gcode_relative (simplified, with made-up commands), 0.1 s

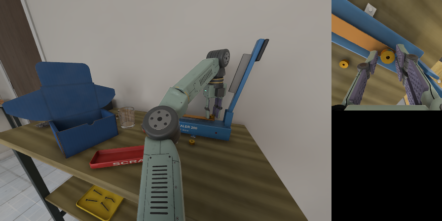R 782 -130 1182, 6 -6 -100, 36 -93 8, 34. Base. Camera 248 15 1386, 93 15 -35, 16 -99 0

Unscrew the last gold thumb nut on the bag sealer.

G91 G1 X-0.7 Y0.4 Z0.3 A0.7 B-0.6 C-10.8 S34.2
